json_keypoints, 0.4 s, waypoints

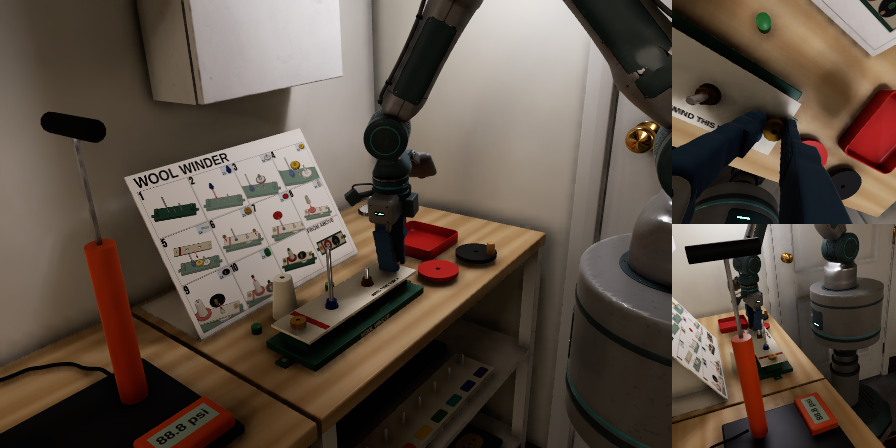R 476 125 61, 4 -11 -99, 31 -94 12, 24. Base. Camera -130 870 517, 66 -65 -37, -71 -70 -6
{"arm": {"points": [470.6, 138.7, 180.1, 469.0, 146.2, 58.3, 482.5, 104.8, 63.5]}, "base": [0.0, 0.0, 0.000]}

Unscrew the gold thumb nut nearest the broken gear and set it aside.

{"arm": {"points": [471.0, 138.7, 179.8, 467.7, 150.8, 57.5, 484.4, 99.9, 63.9]}, "base": [0.1, 0.0, 0.000]}
